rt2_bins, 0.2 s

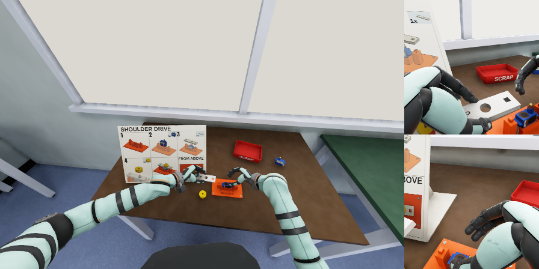R 401 -162 90, 4 71 -70, 98 -16 -10, 36, tips 13 15 104, 18 63 105, 3 63 105. L 411 -37 108, -8 -75 -66, -93 29 -22, 13, tips 14 -21 104, 14 -56 106, 6 -38 53. Base. Camera 83 -6 676, 73 -5 -68, -7 -100 0

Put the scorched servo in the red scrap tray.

0 129 130 124 122 120 127 143 128 128 128 128 128 128 128 128 128 132 128 123 132 147 138 255 128 128 128 128 128 128 128 128 128 128 128 128
